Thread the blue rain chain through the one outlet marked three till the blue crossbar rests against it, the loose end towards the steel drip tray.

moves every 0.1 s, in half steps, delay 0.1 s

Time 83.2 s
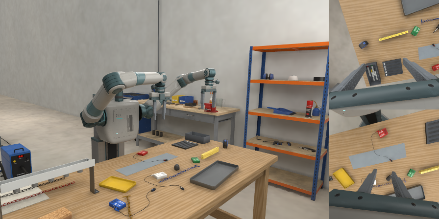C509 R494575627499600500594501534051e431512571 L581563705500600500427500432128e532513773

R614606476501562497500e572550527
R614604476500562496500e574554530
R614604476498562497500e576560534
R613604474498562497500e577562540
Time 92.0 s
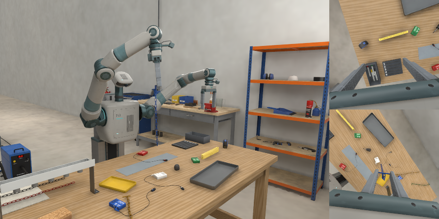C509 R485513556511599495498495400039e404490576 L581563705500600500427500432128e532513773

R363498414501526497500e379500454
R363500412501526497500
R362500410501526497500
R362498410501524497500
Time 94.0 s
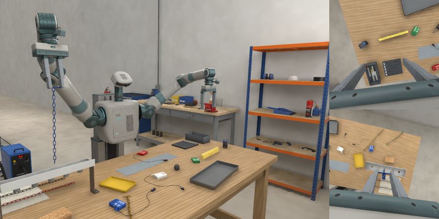C509 R384512491514598488434500425039e352498563 L581562705500600500427500432128e532513773

R474498483e522500498
R483498491e516502500
Re510502501
hold
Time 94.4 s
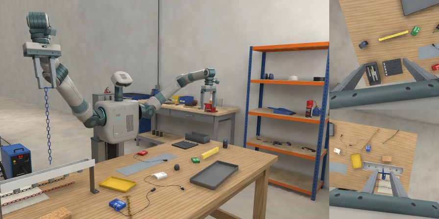C509 R380512488514598487431500427039e355498562 L581562705500600500427500432128e532513773

hold
hold
hold
hold
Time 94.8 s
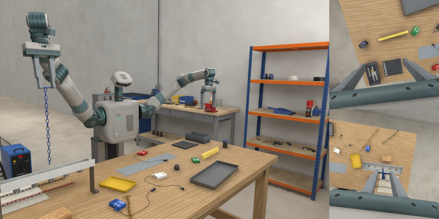C509 R380512488514598487431500427039e355497562 L581562705500600500427500432128e532513773

hold
R500500504
hold
hold
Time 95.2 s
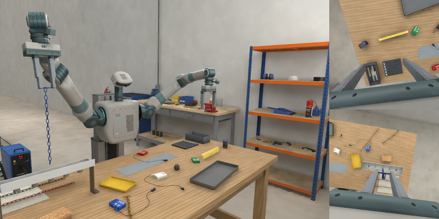C509 R380512488514598487431500427039e355497562 L581562705500600500427500432128e532513773

hold
hold
R497506502
R497516502
R497532502e450522495
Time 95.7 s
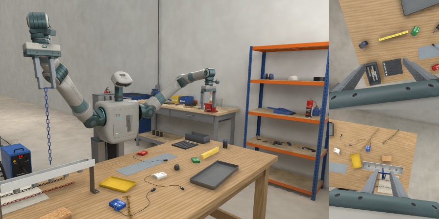C509 R380513488514598487432500427039e353498563 L581562705500600500427500432128e532513773

R497546502499500498500e434534488
R498554501e431544483
R498558501e437550480
R499566503e440558473
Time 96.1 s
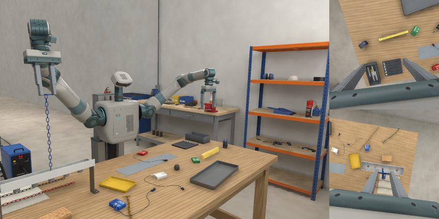C509 R380522488514598487431500427039e342504561 L581562705500600500427500432128e532513773

R499576503503500501500e445568470
R498590504504500502500e448580464
R497602502505500504500e452582466
R495618503506500506500
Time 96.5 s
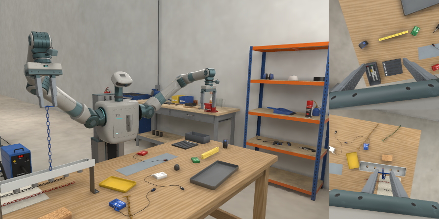C509 R380536488512598488431500427039e332516556 L581562705500600500427500431128e532513773

R496630505506500506500
R497638507509500507500
R499640505509500507500
R496642505509500507500
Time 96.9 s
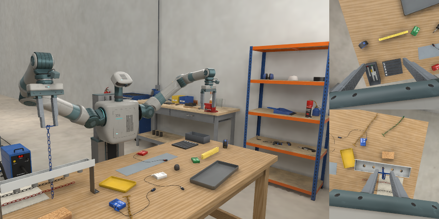C509 R380558488508599492431500427039e325529552 L581562705500600500427500432128e532513772

R498642504507500508500
R496642505507500508500
R496640505507500508500
R496634505508500505500
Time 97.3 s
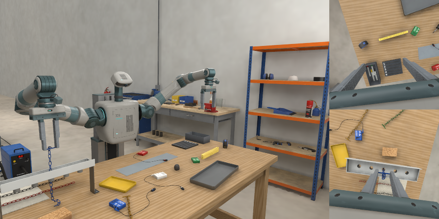C509 R379582488503600496431499427039e320540549 L581562705500600500427500432128e532513773

R496624505508500505500
R498604504505500504500e494548490
R498584504e497540490
R499556503501500502500e497528495
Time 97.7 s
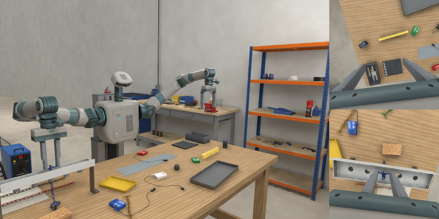C509 R379601489501600499431500427039e319548548 L581562705500600500427500432128e532513773

R499534503
hold
R499506503
hold
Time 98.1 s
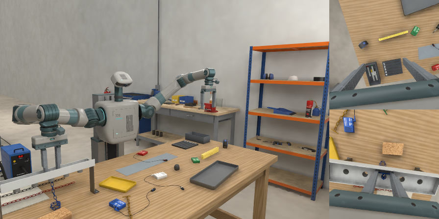C509 R379605489500600500431500427039e318550548 L581562705500600500427500432128e532513773

hold
hold
hold
hold
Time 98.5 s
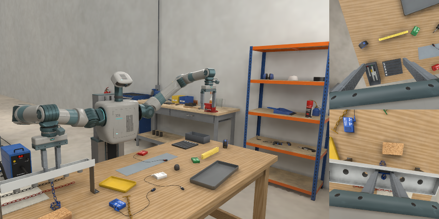C509 R379605489500600500431500427039e318550548 L581562705500600500427500432128e532513773

R499496503500500500517
hold
hold
hold
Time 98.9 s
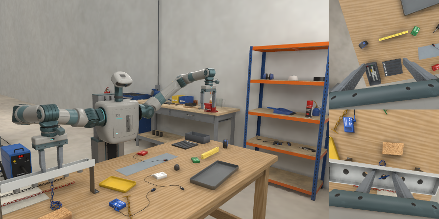C509 R379605489500600500431500427056e318550548 L581562705500600500427500432128e532513773

hold
R498488501
R498476501
R499450503
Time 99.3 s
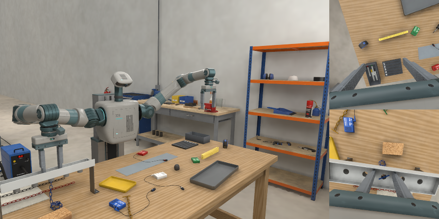C509 R379604489500600500431500427056e319550548 L581562705500600500427500432128e532513773

R499430503
R491424505496500498500
R478434511494500494460
R451458520486500485460
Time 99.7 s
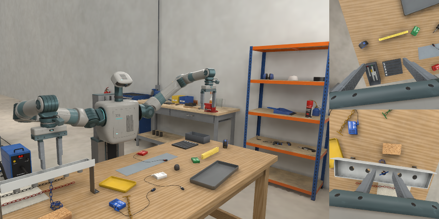C509 R378593489502600498431500427048e318547548 L581562705500600500427500432128e532513773

R425482531479500477460
R402502538473500470482
R390512542468500466500
R397530538466500462500e391682598
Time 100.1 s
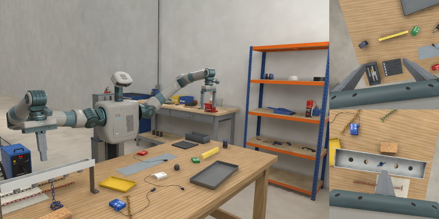C509 R364592494516597484431500427000e300566558 L581562705500600500427500432128e532513773

R412550532462500460500e410682607
R440578517462500460500
R470602504462500460500
R497620490462500460500e468666622
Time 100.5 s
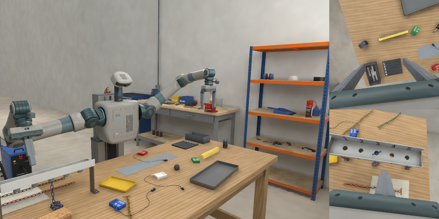C509 R353603498538585464431500427000e287595577 L581562705500600500427500431128e532513772

R515630482462500460500e491666617
R530630473466498462500e513654599
R544622464470496465500e523624577
R560604448476492472500e517566536
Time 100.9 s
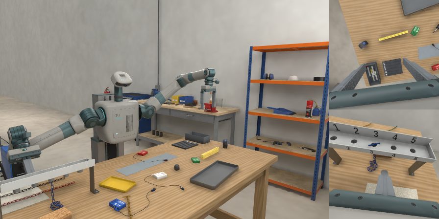C509 R357624494554567450432500427000e287620594 L581562705500600500427500432128e533513772

R575584434481486481500e507504491
R584562431488484488500e503462454
R588544440493482492500e503434431
R589528470497484495500e502438441
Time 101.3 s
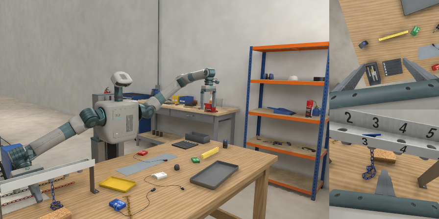C509 R370636483564558450438500421000e288618590 L581562705500600500427500431128e533513772

R588516508499486498500e498446457
R590508549500488500500e489450478
R595502581500490500500e487464494
R597500600500490500500e489478502
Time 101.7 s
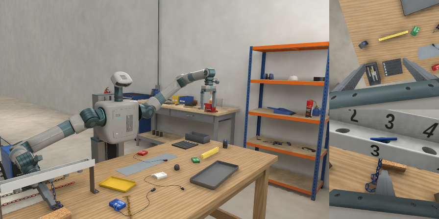C509 R384639487568557454444500417000e287610585 L581562705500600500427500432128e532513772

R598500609500490500500e493482500
R593498605500490500500e491462489
R587498602500492500500e492432475
R564492595503492505500e490418471
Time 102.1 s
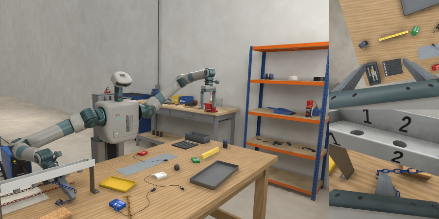C509 R400639504570557457448499415000e285605584 L581562705500600500427500431128e533513772

R537486590508494509500e488418477
R499474587515494521500e487424487
R462462588520496533500e487440498
R437450594525498541500
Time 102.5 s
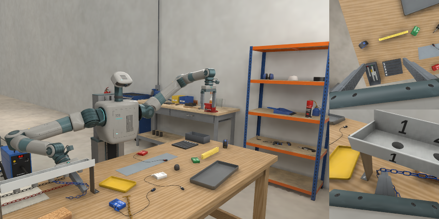C509 R403635518565566463450500413000e283592582 L581562705500600500427500432128e533513772

R421446598526500547540
R416444597527500549500
R418448593527498549500e509472476
R430456577525498541500
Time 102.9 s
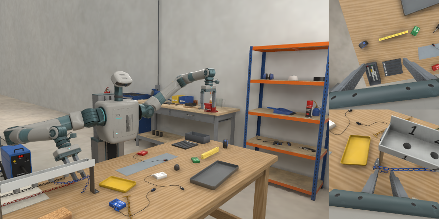C509 R390627534545585473450499413040e282587582 L581562705500600500427500431128e533513772

R446466558518498531500
R466476537512500521500
R482486520
hold
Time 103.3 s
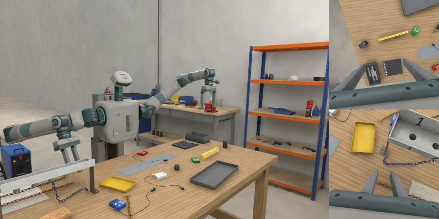C509 R384623541533592481450500413040e284585579 L581562705500600500427500432128e533513772

hold
hold
hold
hold
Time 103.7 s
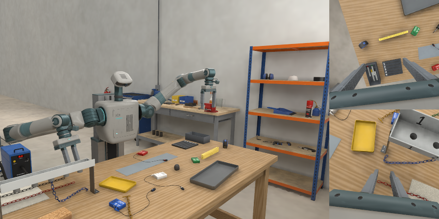C509 R383622541532593481450500413040e284584578 L581562705500600500427500432128e533513772

hold
hold
hold
hold
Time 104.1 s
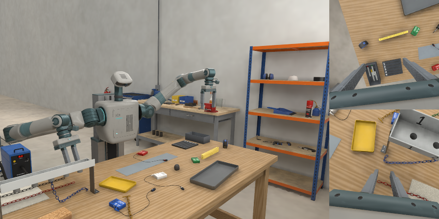C509 R383622541532593481451500413040e284584578 L581562705500600500427500432128e533513772

hold
hold
hold
hold
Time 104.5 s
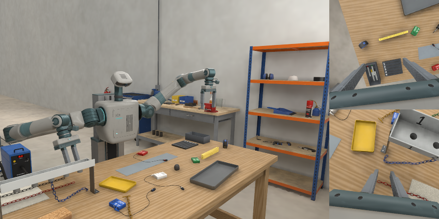C509 R383622541532593481451500413040e284584578 L581562705500600500427500432128e533513772

hold
hold
hold
hold
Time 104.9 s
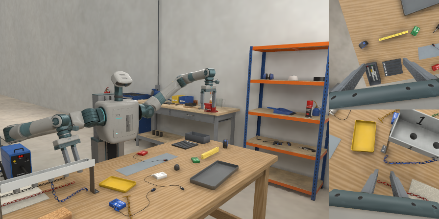C509 R383622541532593481451500413040e284584578 L581562705500600500427500432128e533513772

hold
hold
hold
hold
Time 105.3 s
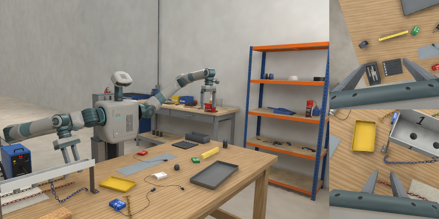C509 R383622541532593481451500413040e284584578 L581562705500600500427500432128e533513772

hold
hold
hold
hold
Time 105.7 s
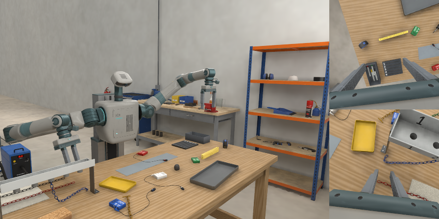C509 R383622541532593481451500413040e284584578 L581562705500600500427500432128e533513772

hold
hold
hold
hold
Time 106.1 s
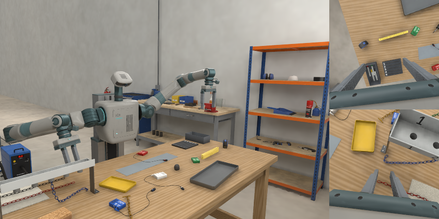C509 R383622541532593481451500413040e284584578 L581562705500600500427500432128e533513772

hold
hold
hold
hold
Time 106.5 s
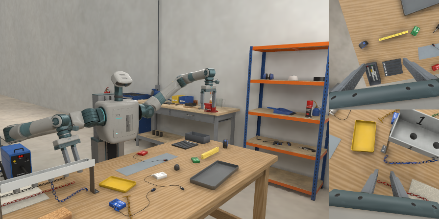C509 R383622541532593481451500413040e284584578 L581562705500600500427500432128e533513772

hold
hold
hold
hold
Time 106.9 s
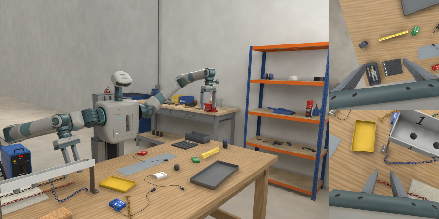C509 R383622541532593481451500413040e284584578 L581562705500600500427500432128e533513772

hold
hold
hold
hold
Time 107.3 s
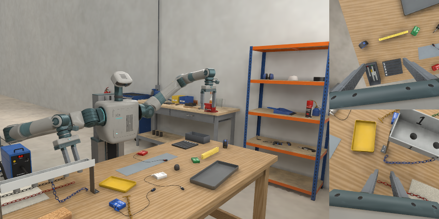C509 R383622541532593481451500413040e284584578 L581562705500600500427500432128e533513772

hold
hold
hold
hold
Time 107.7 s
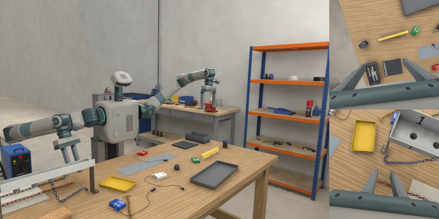C509 R383622541532593481451500413040e284584578 L581562705500600500427500432128e533513772

hold
hold
hold
hold
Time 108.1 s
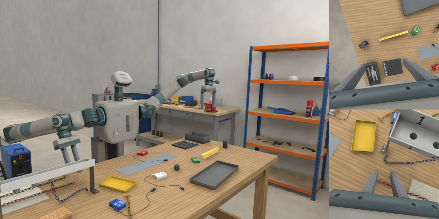C509 R383622541532593481451500413040e284584578 L581562705500600500427500432128e533513772

hold
hold
hold
hold
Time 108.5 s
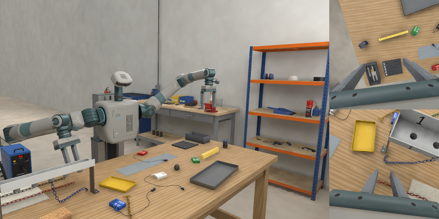C509 R383622541532593481451500413040e284584578 L581562705500600500427500432128e533513772

done
